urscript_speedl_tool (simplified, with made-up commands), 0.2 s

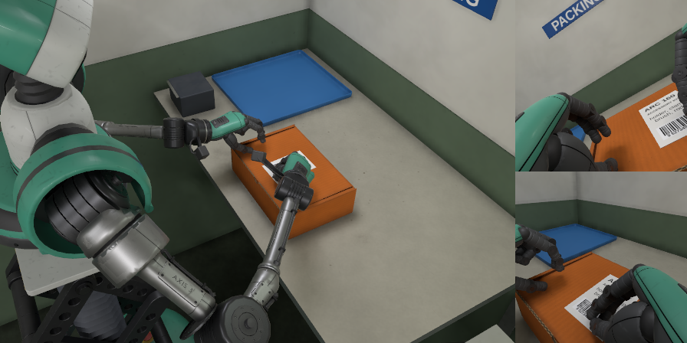R 41 856 916, -39 77 51, 59 -22 78, 0, tips 15 42 123, 24 50 125, 6 53 125, -10 42 60, -22 40 55. L -16 849 1024, 58 79 19, -68 60 -42, 25, tips 15 -27 125, 24 -67 125, 6 -67 125, -10 -40 66, -22 -39 60. Base. Camera 957, -1 68 73, 100 1 0

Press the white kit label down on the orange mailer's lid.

right: speedl(in_tool([0.005, 0.000, -0.006, 0.00, 0.00, 0.00]), a=5)
right: rq_move(255)
right: set_thumb([0.004, -0.006, 0.002])
right: set_index([0.002, 0.010, 0.000])
right: set_middle([0.003, 0.005, 0.002])
right: set_ring([0.000, 0.000, 0.000])
right: set_little([0.000, 0.000, 0.000])
left: speedl(in_tool([0.002, -0.008, -0.008, 0.00, 0.00, 0.00]), a=5)
left: rq_move(134)
left: set_thumb([0.000, 0.016, -0.003])
left: set_index([0.000, -0.017, 0.000])
left: set_middle([0.000, -0.014, 0.000])
left: set_ring([0.000, 0.000, 0.000])
left: set_little([0.000, 0.000, 0.000])
set_base([0.000, 0.000, 0.00])
